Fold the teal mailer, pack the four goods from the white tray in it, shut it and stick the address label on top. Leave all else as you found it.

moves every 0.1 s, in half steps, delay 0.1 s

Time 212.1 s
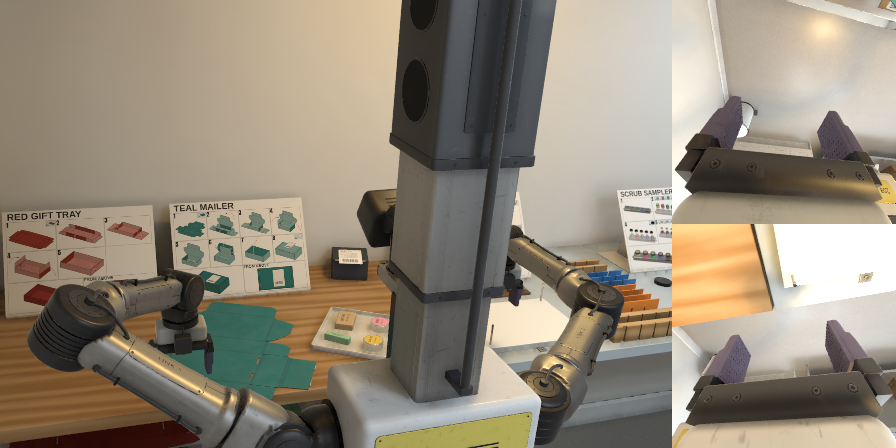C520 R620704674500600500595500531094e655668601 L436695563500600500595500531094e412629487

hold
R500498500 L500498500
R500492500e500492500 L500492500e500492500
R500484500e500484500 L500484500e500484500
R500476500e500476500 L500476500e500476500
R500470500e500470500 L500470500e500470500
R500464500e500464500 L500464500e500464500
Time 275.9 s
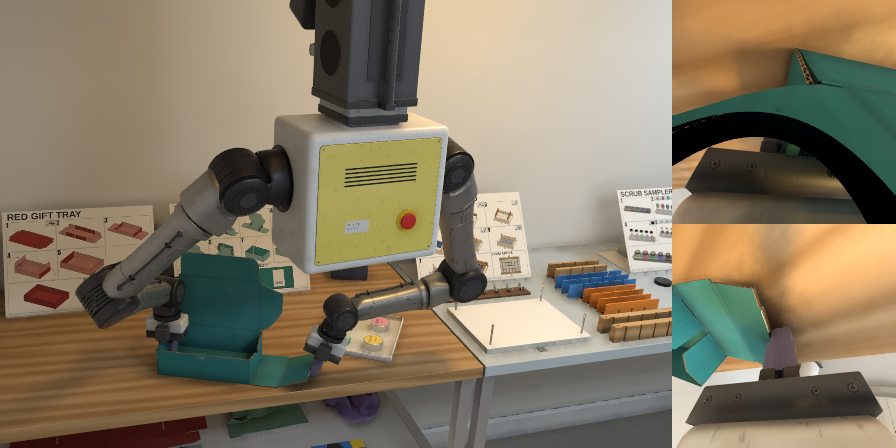C520 R501739642460592505591540489000e596679662 L407740653500600500599500488009e396663579

R469462503507500539507e523494494
R460462505506500537540
R452468505503500530500
R444476508502500523540
R442484507501500517540
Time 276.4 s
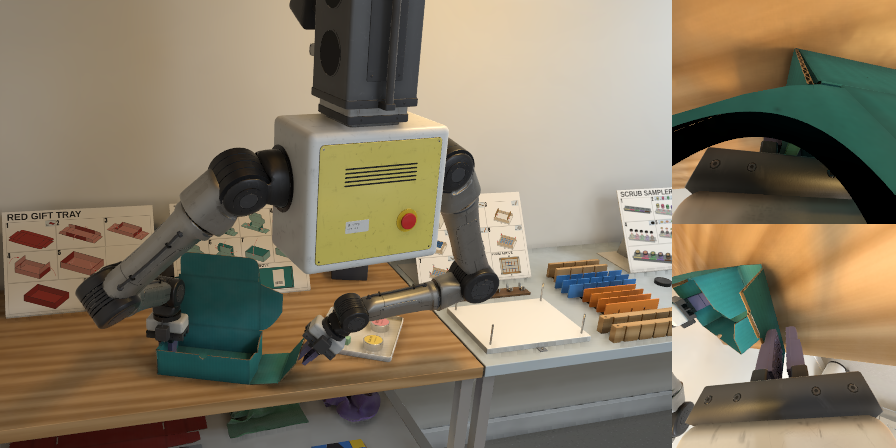C520 R490730643433574508573567491004e598680660 L407740653500600500599500488009e396663579

R451492507502502508540
R471496504502502504540
R492498502501500502533
hold
hold
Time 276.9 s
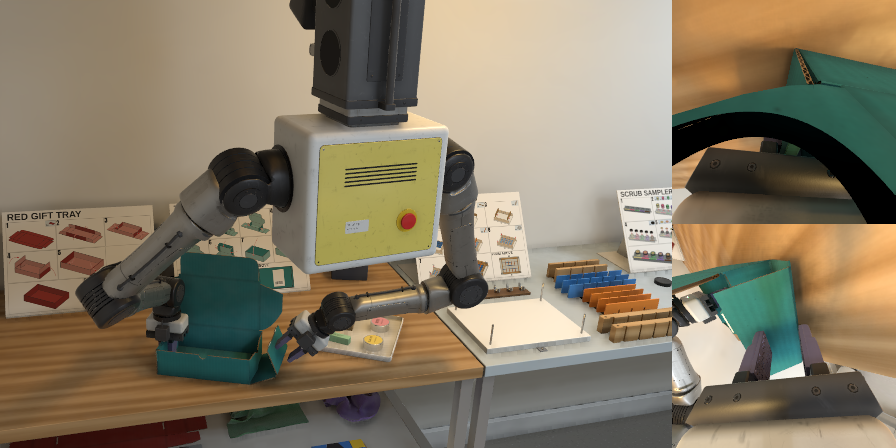C520 R482728644429569509569572492045e593682659 L407740653500600500599500488009e396663579

hold
R500502500
hold
hold
hold
R475506503501500506500e479506503
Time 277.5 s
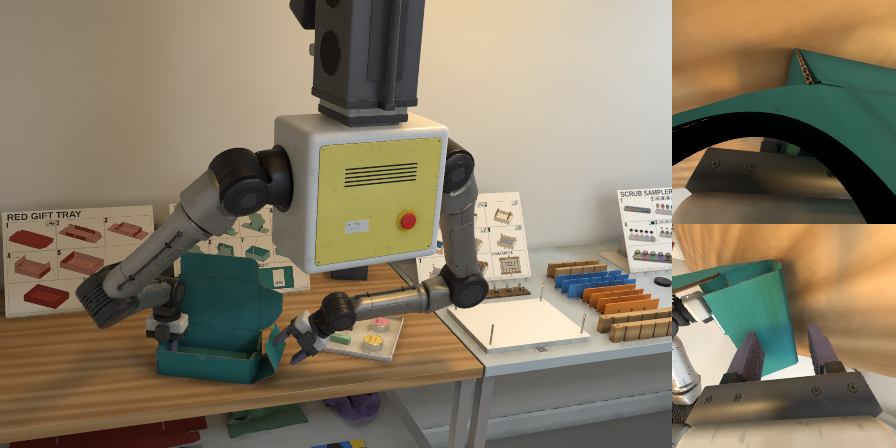C520 R482728644428569509569572492055e593682659 L407740653500600500599500488009e396663579

R452510506502500508500
R446500507500500496500
R454490506497500479500
R459484506496500467500
R467484504496500462500
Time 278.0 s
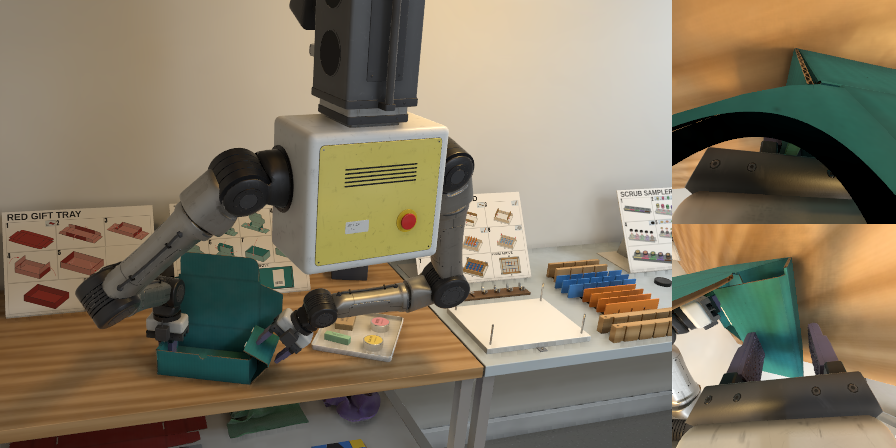C520 R470727645436576508576565491056e578683663 L407740653500600500599501488009e396663579

R470486503495500460500e417492529
R472492502494500459500
R472496502495500460500
R475502503495500460500
R481508502495500460500
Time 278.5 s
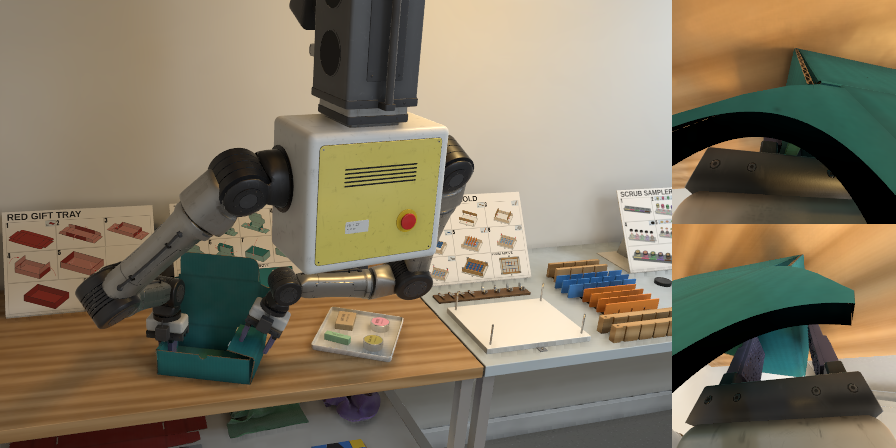C520 R462725646467594504594533488056e556681667 L407740653500600500599500488009e396663579

R486514502495500460500
R494520501495500460500
R496522500496500462500e438484493
R500524500495500465500
R502524499496500471491
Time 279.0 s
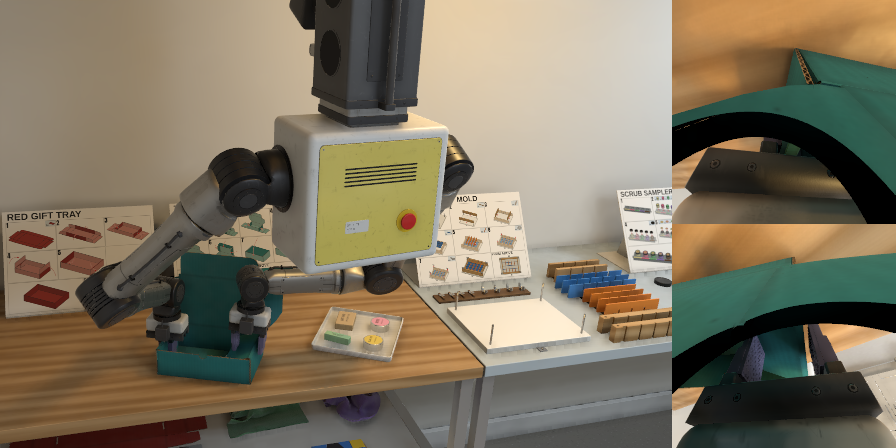C520 R459730647499600501599501488056e541678666 L407740653500600500599500488009e396663579

R508526498497500479500
R513526499499500489478
R516526497500500496500
R516524497499500498476
R514516498499500503500
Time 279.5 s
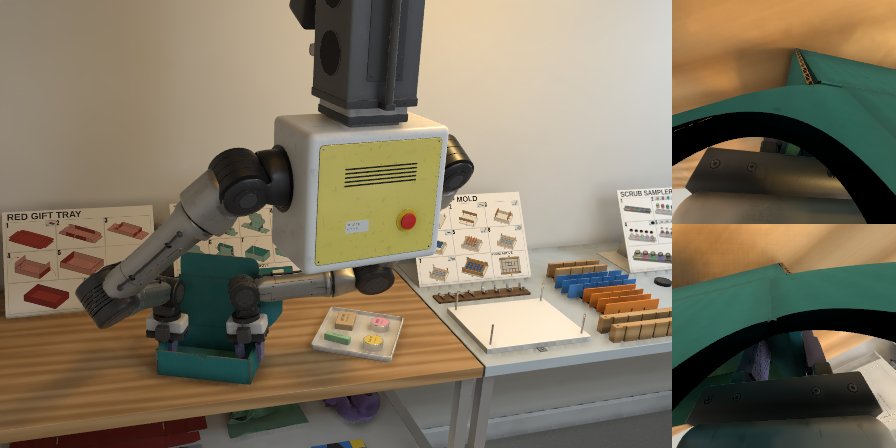C520 R463737646513599499598487488031e536678663 L407740653500600500599500488009e396663579

R508510498500500504490
R511512499499500498490
R513516499499500494500
R514518498498502492500
R517520499499502489490
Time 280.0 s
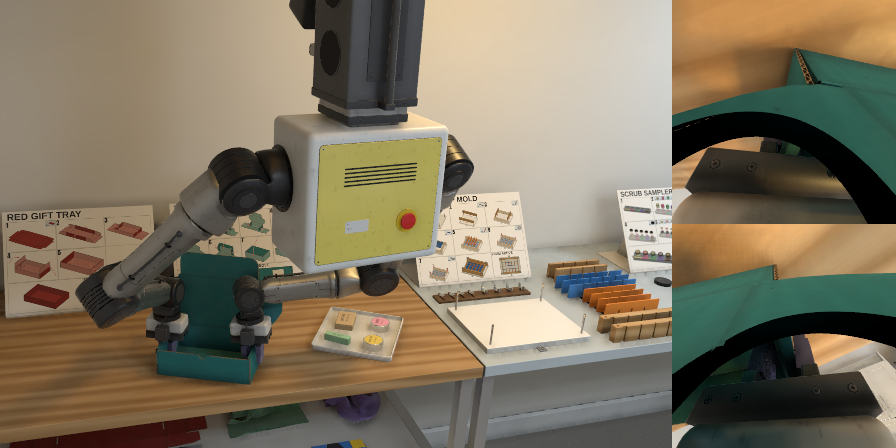C520 R463736646509600499599491488024e538679663 L407740653500600500599500488009e396663579

R517520499499500489490
R516520497499500489490
R513518499499502498500
R511518499501502506490
R511524499501500502491
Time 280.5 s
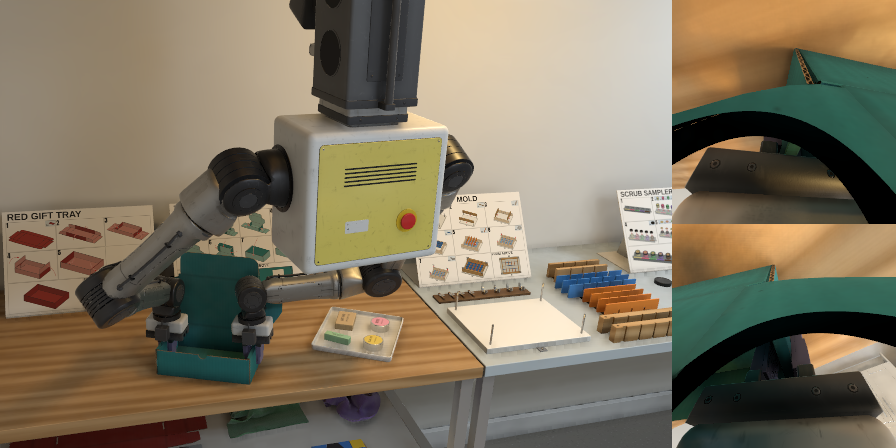C520 R464736646503600500599497488015e542680664 L407740653500600500599500488009e396663579

R511532499
R511542499499502489500
R511550499499502487500
R508542498498500486500
R508532498498500486500
